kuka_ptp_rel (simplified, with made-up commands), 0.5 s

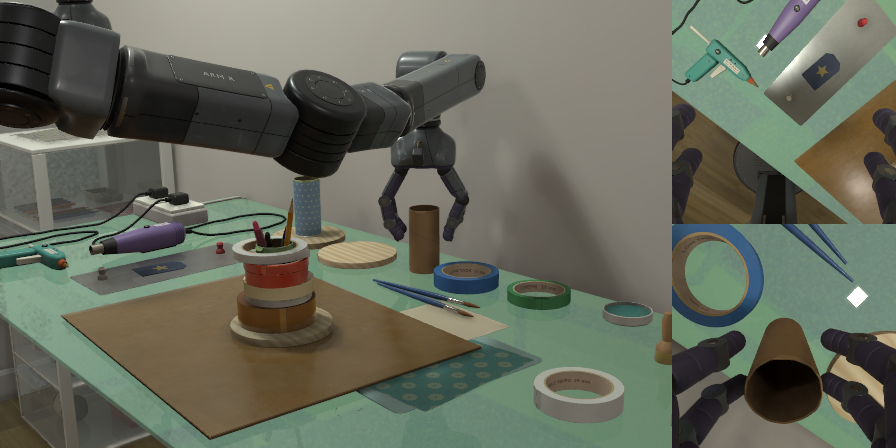R joints 60 54 -37 45 -122 96 71, 687 -607 76, 0 0 -100, 0 100 0, 65, tips 22 -43 176, 22 42 176, -22 42 176, -22 -42 176. L joints 105 21 -91 74 -77 98 -36, 616 -32 297, 0 0 -100, 0 -100 0, 151, tips 22 88 176, 22 -88 176, -22 -88 176, -22 88 176. Torso joints 547. Camera -786 -732 457, 95 18 -24, 18 -98 -3

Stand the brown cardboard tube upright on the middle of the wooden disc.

R: PTP_REL {A1 -0.20, A2 -0.25, A3 -0.11, A4 -0.50, A5 -0.01, A6 -0.55, A7 -0.17}
R: GRIP(57.6)
R: SET_thumb({thumb_x 0.0, thumb_y 5.8, thumb_z 0.0})
R: SET_index({index_x 0.0, index_y -5.5, index_z -0.2})
R: SET_middle({middle_x 0.0, middle_y -5.5, middle_z -0.3})
R: SET_ring({ring_x 0.0, ring_y 5.5, ring_z -0.3})
